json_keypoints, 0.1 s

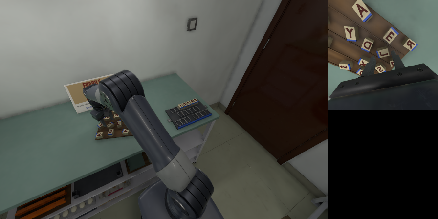R 587 206 911, 0 0 -100, -53 85 0, 46. Base. Head -26 47. Camera 13 119 1522, 61 -31 -73, -45 -90 0
{"arm": {"points": [586.9, 206.0, 1031.4, 604.6, 177.9, 911.4, 569.9, 234.1, 911.4]}, "base": [0.0, 0.0, 0.000], "head": [-0.462, 0.815]}

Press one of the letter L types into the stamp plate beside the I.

{"arm": {"points": [585.8, 204.8, 1018.5, 603.4, 176.7, 898.5, 568.7, 232.9, 898.5]}, "head": [-0.459, 0.815]}
